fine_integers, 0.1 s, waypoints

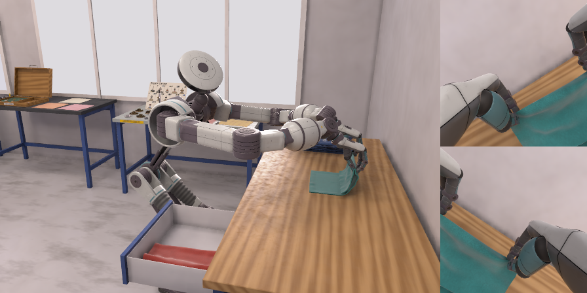R 974 47 940, 20 3 -98, 97 16 21, 0, tips 22 45 153, 31 63 155, 7 63 154. L 941 272 941, 21 3 -98, -97 -15 -21, 0, tips 21 -44 153, 29 -65 154, 7 -61 153. Base. Camera 1033 -1717 1587, -38 87 -31, 92 40 0
97355,4653,94050,19415,22795,2337,0,2205,4500,15342,3059,6308,15490,695,6252,15410,94082,27224,94089,-22549,19404,-2068,0,2084,-4377,15335,2915,-6455,15440,720,-6149,15349,0,0,0

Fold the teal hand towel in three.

96750,4542,93752,19405,22786,2305,0,2551,8075,13734,2836,3906,14332,658,5186,14804,93401,27180,93789,-22545,19404,-2073,0,2596,-7978,13814,2871,-4141,14327,714,-5258,14862,-3,8,1
